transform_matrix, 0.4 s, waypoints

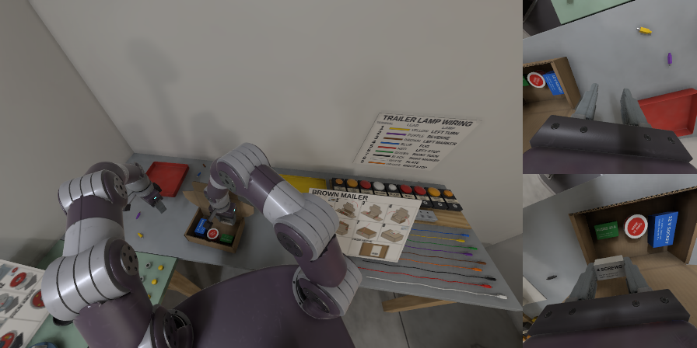R 419 9 127, 4 -4 -100, 52 86 -1, 48. L 546 279 161, 1 0 -100, 77 64 0, 42. Base. Camera 19 -20 859, 62 -19 -76, -29 -96 0
right matrix: -0.855 0.516 0.040 0.419 0.515 0.856 -0.036 0.009 -0.053 -0.010 -0.999 0.127; gripper: 0.048
left matrix: -0.635 0.772 0.007 0.546 0.772 0.635 -0.003 0.279 -0.007 0.003 -1.000 0.161; gripper: 0.042
base: 0.000 0.000 0.000

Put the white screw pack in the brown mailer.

right matrix: -0.855 0.516 0.048 0.425 0.516 0.856 -0.025 0.016 -0.054 0.003 -0.999 0.124; gripper: 0.036
left matrix: -0.635 0.772 0.007 0.545 0.772 0.635 -0.003 0.279 -0.007 0.003 -1.000 0.161
base: 0.000 0.000 0.001
